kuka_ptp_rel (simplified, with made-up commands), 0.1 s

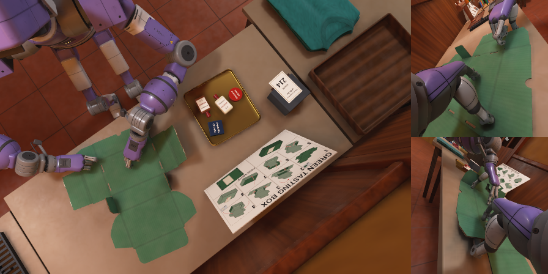R joints 56 63 -47 113 91 -39 -44, 437 -151 6, 9 22 -97, 38 89 24, 30, tips 16 16 107, 16 77 108, 6 43 74, -10 40 66. L joints 68 36 -52 112 46 -64 6, 484 41 15, 3 -1 -100, -64 77 -3, 96, tips 18 12 122, 24 -106 124, 7 -105 125, -10 -40 66. Torso joints 334. Base. Camera 711 245 1179, -14 6 -99, 42 91 0

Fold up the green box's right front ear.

R: PTP_REL {A1 1.41, A2 -0.70, A3 -0.22, A4 1.69, A5 -2.76, A6 -1.08, A7 4.15}
R: GRIP(29.2)
R: SET_thumb({thumb_x -0.2, thumb_y 1.5, thumb_z 0.3})
L: PTP_REL {A1 0.01, A2 0.00, A3 0.01, A4 -0.08, A5 0.06, A6 0.04, A7 -0.06}
L: GRIP(86.1)
L: SET_thumb({thumb_x -1.4, thumb_y 0.7, thumb_z -0.1})
